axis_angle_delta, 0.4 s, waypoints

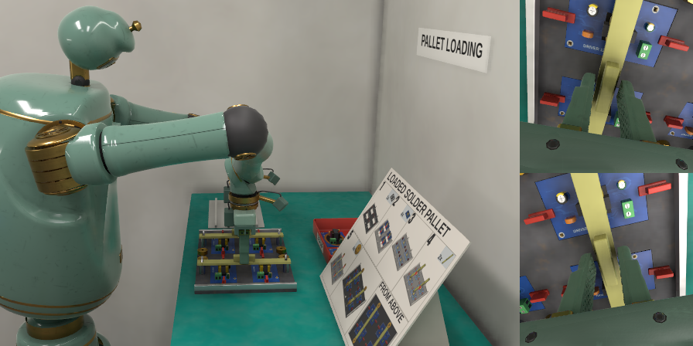R 435 -31 51, 0 -1 -100, -10 -99 1, 24. L 451 128 52, 0 0 -100, -10 -99 0, 24. Base. Camera 254 -1261 611, 17 95 -28, 99 -17 1

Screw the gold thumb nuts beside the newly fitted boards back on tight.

right position: -0.7 -0.5 2.8; rotation: 0.01 -0.01 1.00 5.5; gripper: 2.8
left position: 0.9 0.1 2.8; rotation: 0.00 0.00 1.00 8.0; gripper: 2.9
base: 0.0 0.0 0.1
